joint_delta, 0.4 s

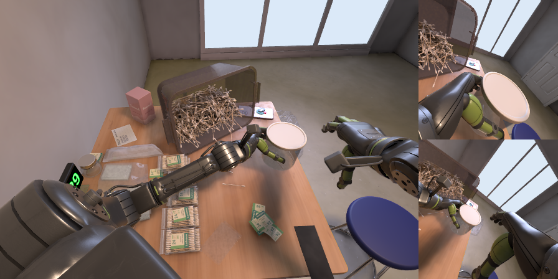R joints 60 17 -56 107 33 -75 32, 517 54 223, 26 14 -95, 75 59 30, 96, tips 15 -21 118, 21 115 119, 4 115 120, -13 116 117, -28 110 98. L joints 15 30 -22 98 6 -34 103, 602 209 87, 62 -66 -43, -73 -69 0, 96, tips 14 20 118, 21 -104 125, 4 -100 125, -12 -98 121, -28 -98 106. Torso joints 220. Camera 83 54 602, 54 46 -71, 65 -76 0

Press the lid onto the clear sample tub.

R499501501502500499500500t500500500i500500500m500500500r500500500l500502498 L549380583398319439566496t501490504i500506502m500501500r500500500l500500500
